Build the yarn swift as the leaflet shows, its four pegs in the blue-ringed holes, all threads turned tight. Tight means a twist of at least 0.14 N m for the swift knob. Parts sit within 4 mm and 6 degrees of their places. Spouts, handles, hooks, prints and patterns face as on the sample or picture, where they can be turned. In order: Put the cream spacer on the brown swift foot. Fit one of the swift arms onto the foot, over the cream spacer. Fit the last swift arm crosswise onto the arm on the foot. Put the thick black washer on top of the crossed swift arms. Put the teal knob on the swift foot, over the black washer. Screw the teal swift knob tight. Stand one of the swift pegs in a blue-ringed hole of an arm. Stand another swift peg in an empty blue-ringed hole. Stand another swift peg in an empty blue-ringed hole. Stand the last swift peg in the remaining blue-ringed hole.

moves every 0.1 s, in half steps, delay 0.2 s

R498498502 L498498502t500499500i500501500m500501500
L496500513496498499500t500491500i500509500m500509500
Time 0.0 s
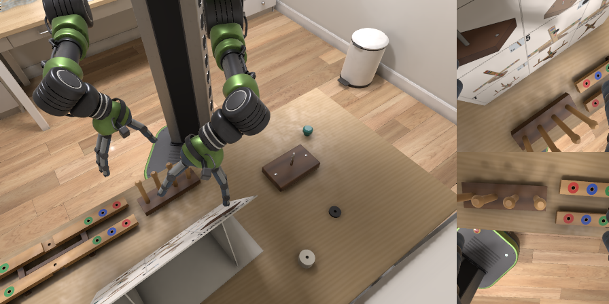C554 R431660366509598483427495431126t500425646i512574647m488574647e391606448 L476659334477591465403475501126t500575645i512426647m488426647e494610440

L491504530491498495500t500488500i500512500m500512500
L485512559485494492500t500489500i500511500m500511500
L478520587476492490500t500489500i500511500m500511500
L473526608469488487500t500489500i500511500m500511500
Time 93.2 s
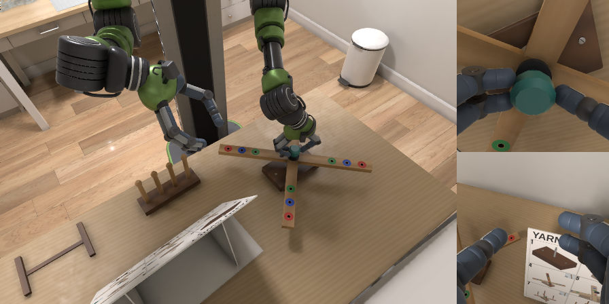C554 R486611340569558455445500416047t500467646i512531646m488532647e427610430 L545697391500600500600500509032t500526629i512477630m488477630e526613471

L500500502500430500500t500503500
L500500502500396500500t500501500
L500498502500372500500
L500496502502362500500
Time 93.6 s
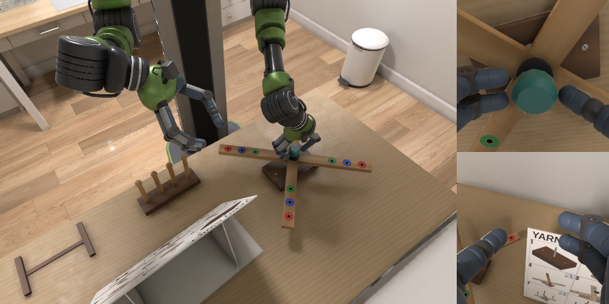C554 R486610340569557455445500416047t500467646i512531646m488532647e427610430 L545697391499600499592501540041t500530629i512472631m488472630e526610465

L500496502502360500500
L503496504502360502500
L503496504502360502500
L503496504502360502500
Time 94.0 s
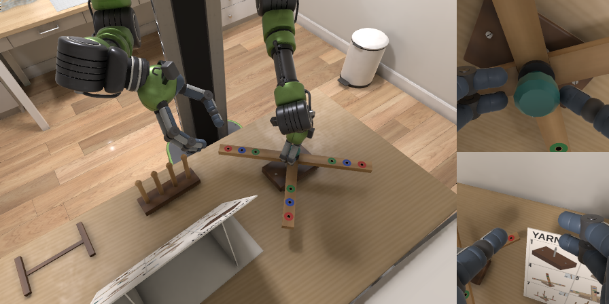C554 R486611340569558455445500416047t500467646i512531646m488532647e427611430 L545697390500600499534501594041t500530629i512471631m488472630e531602451

L501496504502358500500
L501498504502358500500
L501498504500358502500
L501498504500360502500
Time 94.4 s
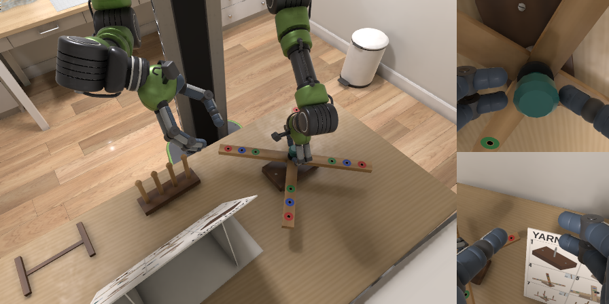C554 R487611340569558455445500416047t500467646i512531646m488532647e427611430 L545697390500600500455500589041t500530629i512471631m488472630e537600449

L501498506500360502500
L499496506500360502500
L499496504500358502500
L499498504500358500500
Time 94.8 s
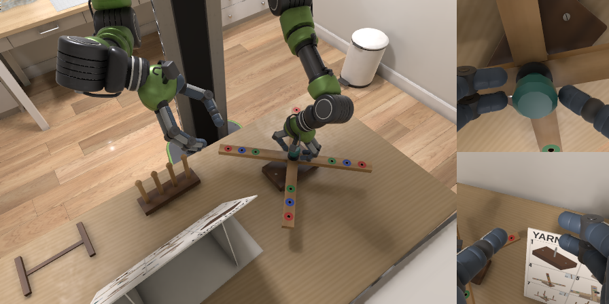C554 R487611340569558455445500416047t500467646i512531646m488532647e427611430 L546697390500600500404500528041t500530629i512471631m488472630e539608462

L499498504500360500500
L499498504498360500500t500496500i500504500m500504500
L498498502498360500500t500492500i500507500m500507500
L498498502498364500500t500498500i500502500m500502500
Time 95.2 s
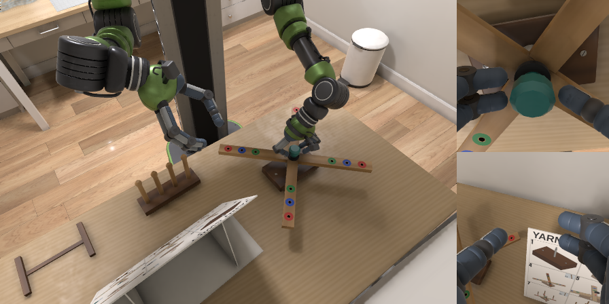C554 R487611340569558455445500416047t500467646i512531646m488532647e427610430 L546697391500600501414500449040t500529629i512472631m488473630e535615478

L498498500498392500500t500498500i500502500m500502500
L498498500498424500500t500501500i500505500m500505500
L498498500498460500500i500505500m500505500
Li500505500m500499500
